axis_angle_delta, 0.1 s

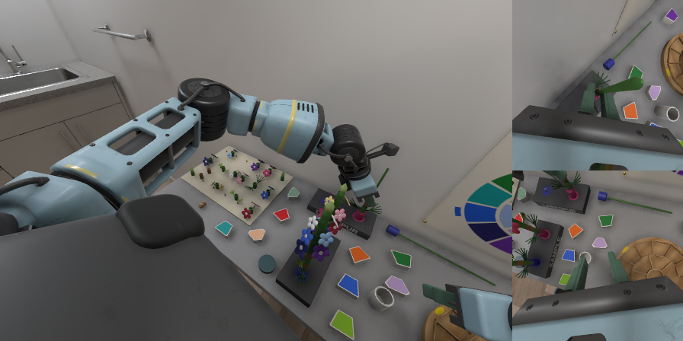R 474 -100 147, 41 28 -87, 56 -83 0, 38. L 639 75 104, 35 -43 -83, -78 -63 0, 12. Base. Head 44 42. Camera 178 58 520, 53 52 -67, 70 -71 0

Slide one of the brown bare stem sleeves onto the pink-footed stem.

right position: 0.0 0.0 0.0
left position: 0.0 0.0 -0.7; rotation: -0.06 -0.93 0.36 0.1; gripper: 0.0
base: 0.0 0.0 0.0
